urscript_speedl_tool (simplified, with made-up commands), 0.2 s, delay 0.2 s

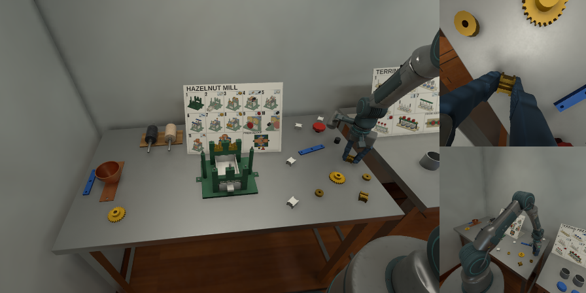R 532 701 695, 0 100 0, -82 0 57, 24. Base. Camera 713, -1 67 74, 100 2 0

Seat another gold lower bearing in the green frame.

speedl(in_tool([0.028, 0.024, -0.043, 0.00, 0.01, 0.04]), a=5)
rq_move(255)
set_base([0.000, 0.000, 0.00])
